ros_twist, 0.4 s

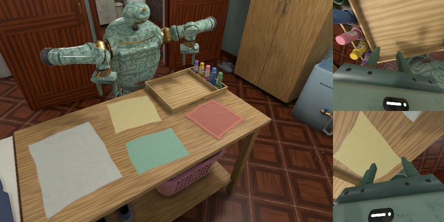R 452 -325 147, -1 0 -100, -61 -79 0, 70. L 419 230 160, 1 0 -100, -46 -89 0, 46. Base. Camera 1393 -556 795, -65 41 -64, 53 85 0

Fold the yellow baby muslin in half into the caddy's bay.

right_twist: {linear: {x: 0.012, y: 0.002, z: -0.024}, angular: {x: 0.00, y: 0.01, z: -0.44}}
right_gripper: {position: 0.065}
left_twist: {linear: {x: 0.043, y: -0.119, z: -0.001}, angular: {x: 0.02, y: 0.00, z: -0.46}}
left_gripper: {position: 0.046}
cmd_vel: {linear: {x: 0.000, y: 0.000}, angular: {z: 0.000}}
